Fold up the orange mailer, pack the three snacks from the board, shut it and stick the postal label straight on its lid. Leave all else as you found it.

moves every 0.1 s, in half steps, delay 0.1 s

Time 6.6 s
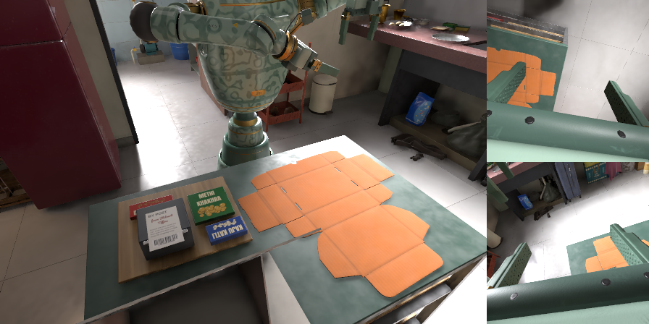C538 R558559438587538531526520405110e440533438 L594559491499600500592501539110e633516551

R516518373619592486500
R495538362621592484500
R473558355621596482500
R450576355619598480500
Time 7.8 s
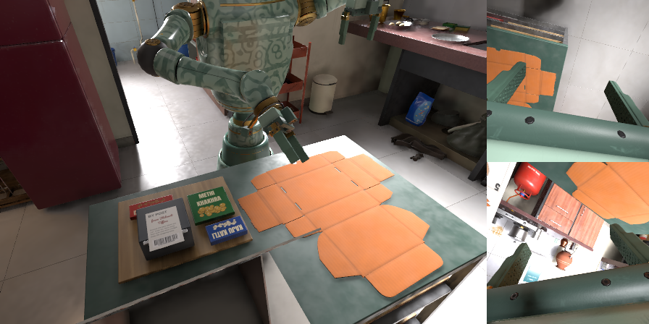C538 R530595372545558432545551574110e439553437 L594559491499600500592501539110e633516551

R439540522556556494500e508508499
R450532529550548497500e508504499
R458524533544540499500e506504500
R466520534540534501500e504506502
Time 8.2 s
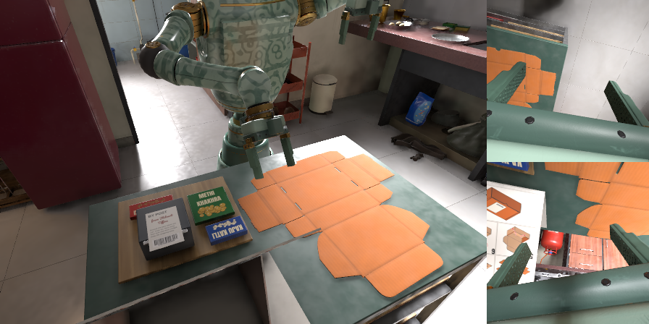C538 R517604375523581447575519563110e440555437 L594558491499600500592501539110e633516551

R472514534536528502500e508502499
R478508533530522500500e504502500
R482504527524516500500e502504500
R485504521520512501500e502504500
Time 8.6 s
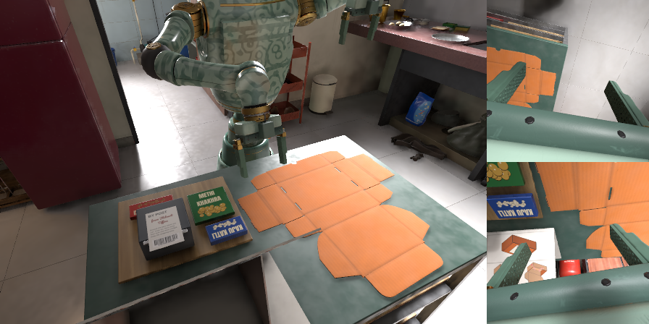C538 R511607382515593466587505549110e440556437 L594559491499600500592501539110e633516551

R491502517514508501500e504502500
R497500510508506501500
hold
hold
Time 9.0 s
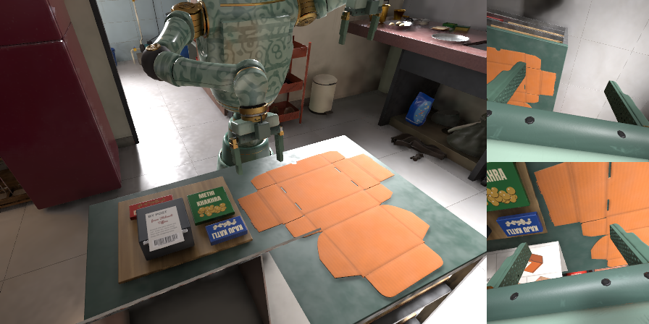C538 R509608386512596475590500544110e441556437 L594558491499600500592501539110e633516551

hold
L502530462496500498460
L505562422490498495460
L508580401488498495460
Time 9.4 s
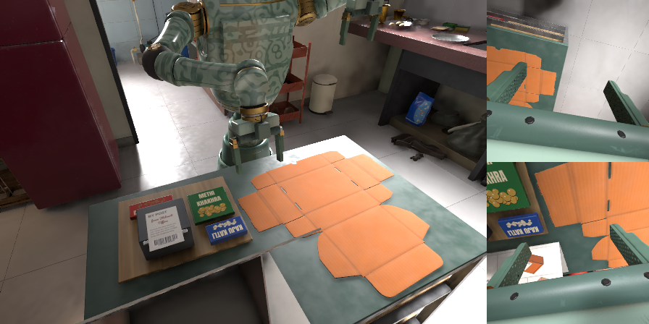C538 R509608386512596475590500543110e441556437 L594560488499600499592501539093e633517549

L508580401488498495460
L508580403488498495460
L508578403486498493470
L508578401486498493500
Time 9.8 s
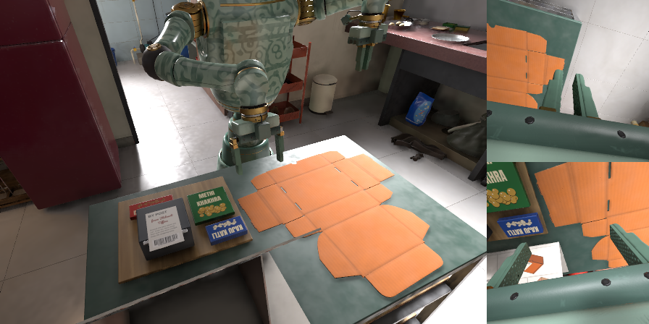C538 R509608386512596475590500543110e441556437 L596577468503600492592500540013e632525534

L508578401486498493500
L508578403486498495500
L508578403484498495500
L508578403484498493500
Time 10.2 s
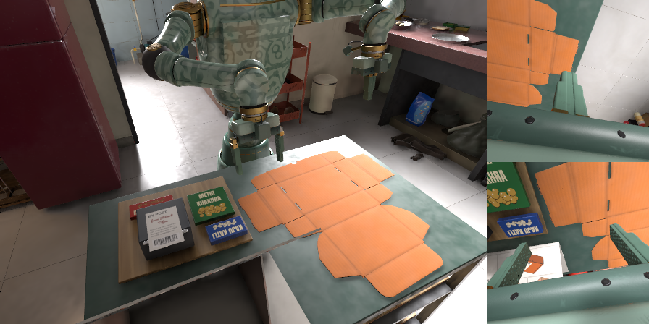C538 R509608386512596475590500543110e441556437 L598594447508598484591500542000e627535520

L506572409486498493500
L502546442
L501516478
hold
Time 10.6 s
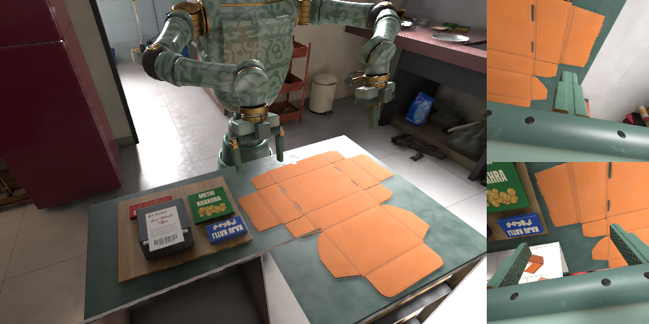C538 R509608386512596475590500543110e441556437 L599608430512597477590500543000e620545509

hold
hold
hold
R500506502 L500504500
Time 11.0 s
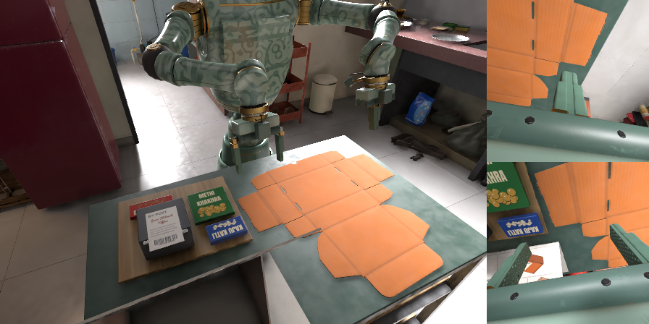C538 R509608386512596475590500543110e441556437 L599608429512596475590500543000e620545509

R500520502e500534498 L500518500e506536500
R500538500e498560494 L500536500e510568499
R500548500e495570492 L500548500e514580499
R500538498e495558492 L502540500e512568499
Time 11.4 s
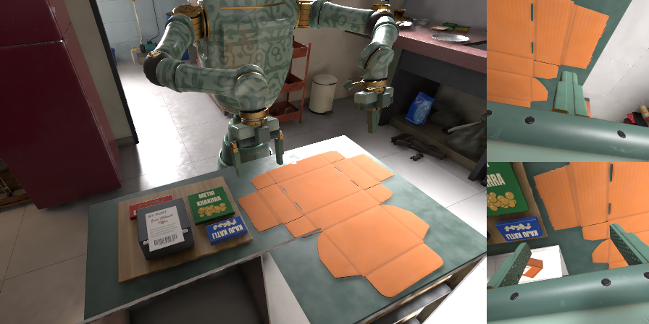C538 R509613386512596475590500543110e441563437 L599612429512596475590500543000e620552509

R498524502e496544494 L500524502e508552499
R498504502e498520498 L498504502e502528500
hold
hold
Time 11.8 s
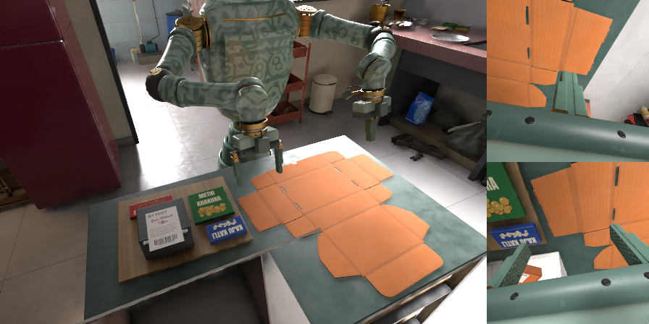C538 R509618386512596475590500543110e440572436 L599618429512596475590500543000e622563509

L500502502
hold
R505508490494500496460 L507508490494500496500
R523530458475500488460 L525532454475500488500
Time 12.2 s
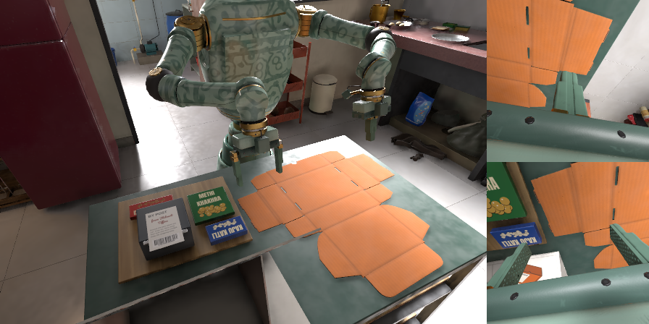C538 R509618386512596475590500543110e440572436 L599618429512596475590500543000e622563509

R541554427457500481460 L543556423457500481500
R550564413448500475500 L552566408448502477500
R547560419450500475460 L550562413450502477500
R534556440461500481460 L538556435463502482500
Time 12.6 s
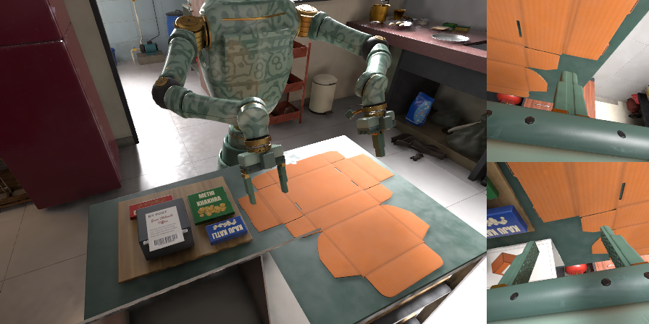C538 R516628373522586453591500543072e443581438 L607628415522585453590500543000e620573509

R520552463473500488460 L521552461475502488500
R509550483486500495468 L511552483486502493500
R504542496 L504544496
R500526500 L500526500
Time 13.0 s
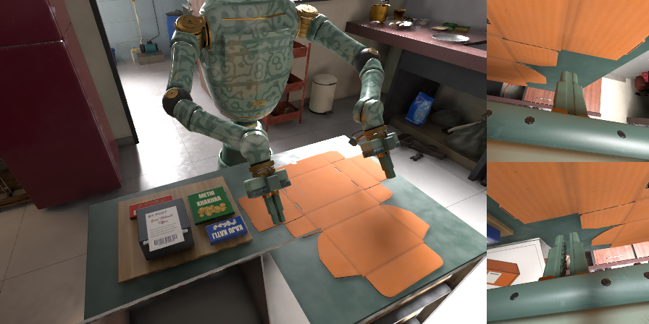C538 R521639363529573438591500542000e448589441 L613639405529573438591500543000e615582508

hold
hold
hold
hold
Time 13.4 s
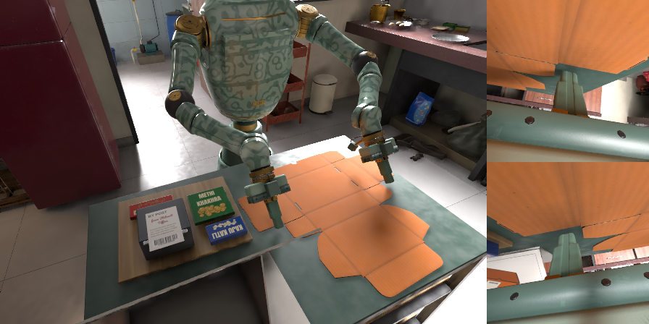C538 R521642363529572437591500542000e449590442 L613643405529572437591500542000e614584508

hold
R500500502
R500502502 L500502502
R500504500500500498500 L500502500
R500504500 L500504500
R500504500
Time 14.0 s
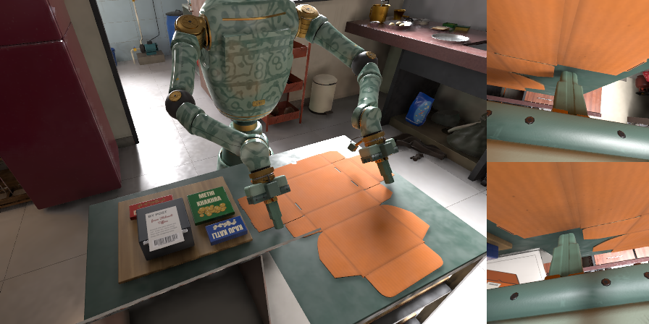C538 R521643363529572437591500542000e449590442 L613643405529572437591500542000e614584508

R500504502 L500504500500498500500
R500504502
R500504502 L498504500
R503506508 L492504505
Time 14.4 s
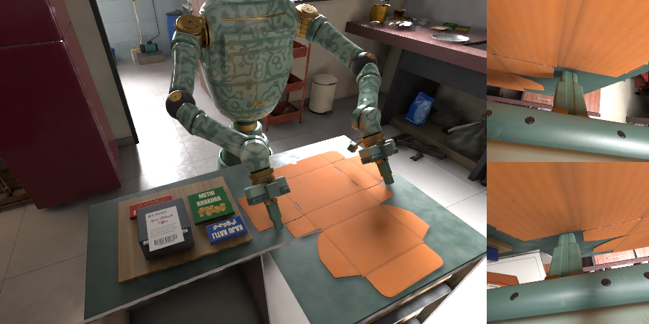C538 R521644363530572437591500542000e449591442 L613644405530572437590500543000e613584507

R503506516 L485504509
R502508524502498502500 L481506515502502502500
R498508530506498502500 L483506519504502504500
R494508534510498503500 L486508525506500504500
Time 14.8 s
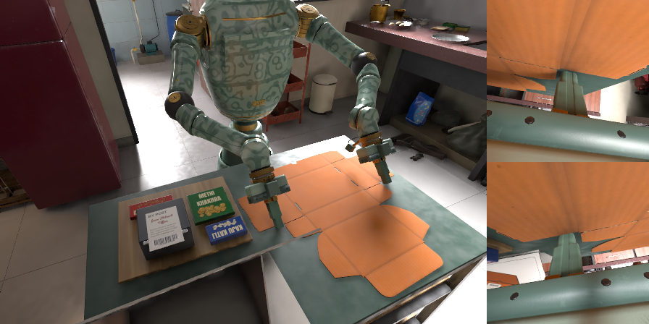C538 R522644365529571436591500542000e448592443 L611644406530571437590500543000e614585508

R492508535510500503500 L488508529508500503500
R490508535510500505500 L488508533510502505500
R489508541512500505500 L488510539512502505500
R485510547514500505500 L487510543514502505500
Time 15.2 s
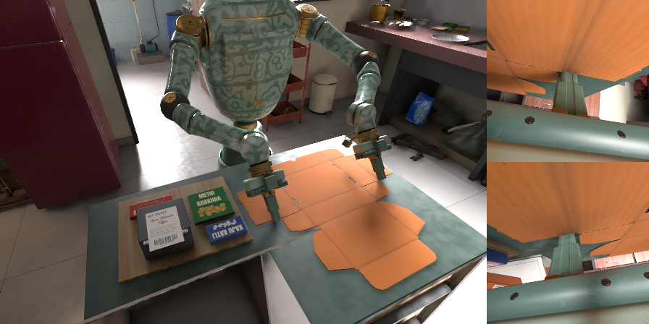C538 R520644371528575440591500542000e445592443 L609644412528575440591500542000e616585511

R483510551514502507500 L485510547514500507500
R483510551516502507500 L485510549514500507500
R482510555516500507500 L485508551514502507500
R482508555514500507500 L485508551514502505500
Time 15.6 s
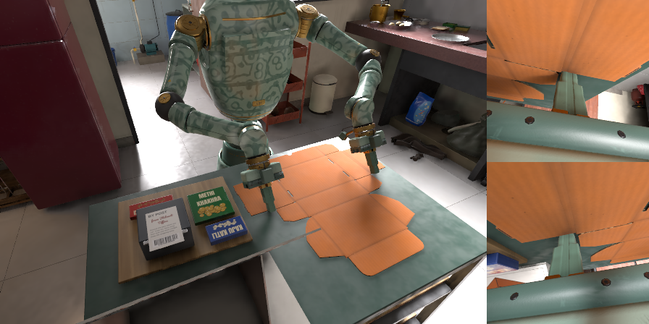C538 R517644380525581446591499541000e440593444 L606644420524581446591500542000e620584514

R482510555512500507500 L485508551514502505500
R484508555514500507500 L485508549514500505500
R482508555516502507500 L485508551514500505500
R482506555514502507500 L483506551514502507500
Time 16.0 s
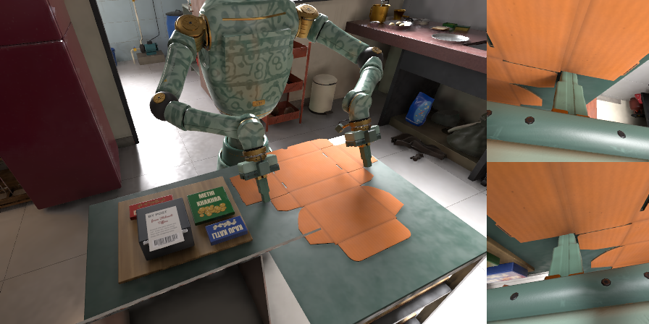C538 R514644390522585453591499541000e436593445 L604644429521586453591500541000e623583518

R483504553514500507500 L485504551514502507500
R483504551512500507500 L485502549514500505500
R483504549512502507500 L487500547514500505500
R483502551514502507500 L487498545514502505500
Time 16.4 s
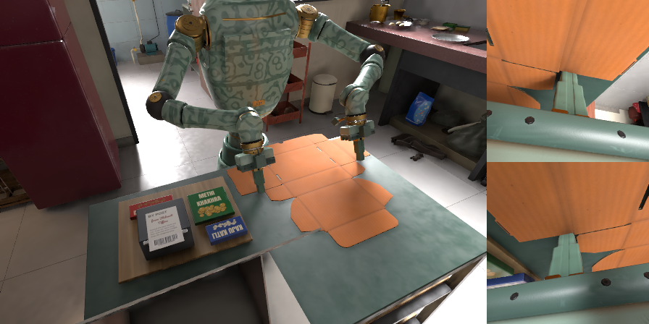C538 R511645401518590460592500540000e433592445 L601645439517590460591500540000e626582522

R485500549512500505500 L489496543514502505500
R487500541510500505500 L488498537512500505500
R490498531508502503500 L490500529508500503500
R492498525508502503500 L491502523506500504500
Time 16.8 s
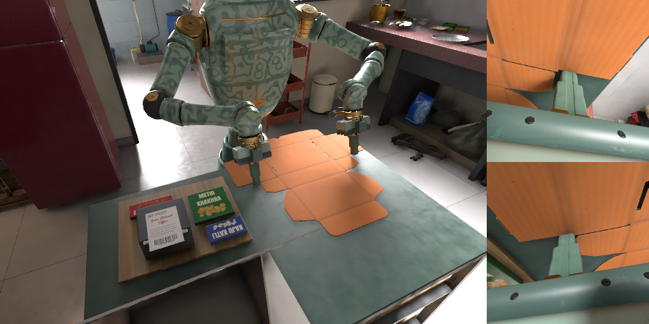C538 R508645410514594468592500539000e430592446 L598644447514594468592500540000e628580525

R492502525506500502500 L491504523506502504500
R495502516504500502500 L495504516506500502500
R497502510
hold
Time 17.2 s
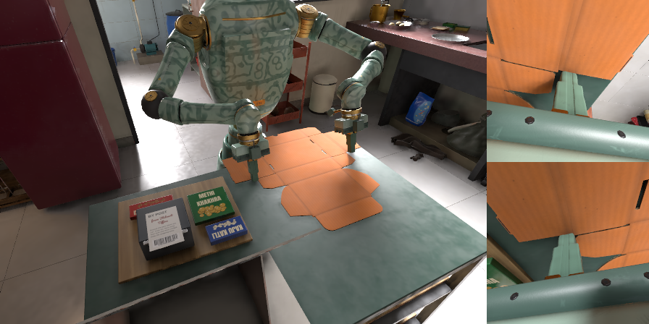C538 R507645414512595471592500539000e429592446 L597645451512595471592500539000e629580526

R500500500 L500500502
hold
hold
hold
R500492500e500494504 L500492500e496500504
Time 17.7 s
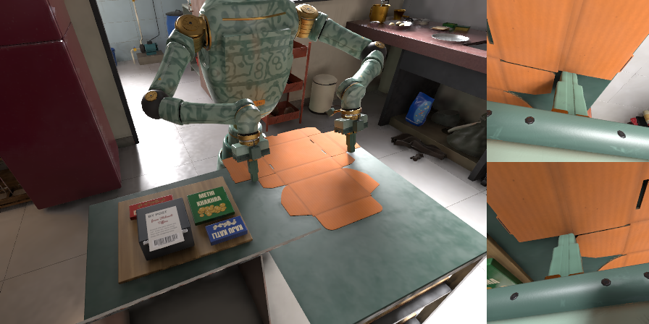C538 R507645414512595471592500539000e429592446 L597645451512595472592500540000e629580526

R500474500e501484508 L500474500e493498510
R500458500e501472512 L500458500498500500500e489490515
R500454502e503466514 L500454502e487484515
R500462502e503466516 L500462500e483482513
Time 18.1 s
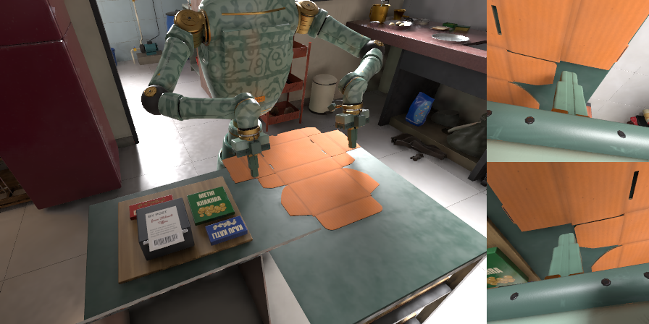C538 R507639413512595471592500539000e429588447 L597639451512595471592500539000e628579528

R500478502e503480514 L498478500e485494509
L498494502e488508505
L500502502
hold
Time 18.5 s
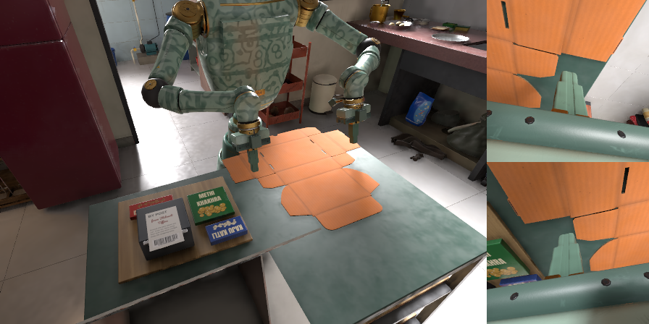C538 R507635414512595471592500539000e430584450 L597635451512595471592500540000e625578530

hold
R498498500
R513500517500500496500 L489492515500514500540
R546502555499500492500 L465480544500544498540
